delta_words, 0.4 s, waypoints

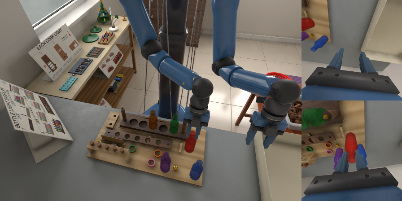R 160 674 416, -6 96 -26, 97 -1 -26, 25. L 379 613 343, -5 98 -20, 97 0 -26, 50. Base. Camera 855, -2 74 67, 100 3 0

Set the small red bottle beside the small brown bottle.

R left 150 up 23 away 65 tipaway 0 close 25 L right 0 tipaway 0 B500500500
